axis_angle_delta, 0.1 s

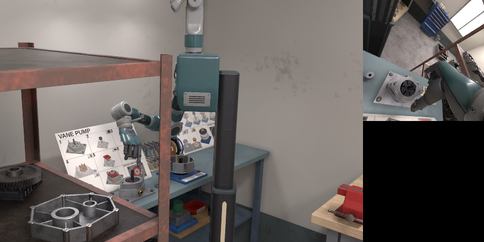R 293 15 154, 7 8 -99, -61 79 2, 68, tips 15 -11 123, 15 100 126, 6 43 74, -10 40 66, -21 39 59. Base. Camera 49 1605 706, 3 -97 -23, -100 -3 3

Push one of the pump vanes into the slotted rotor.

position: 0.9 1.1 -0.7; rotation: 0.10 -0.17 -0.98 5.6; gripper: 5.2; thumb: 0.0 1.3 0.1; index: -0.1 -0.8 0.0; middle: 0.0 0.0 0.0; ring: 0.0 0.0 0.0; little: 0.0 0.0 0.0
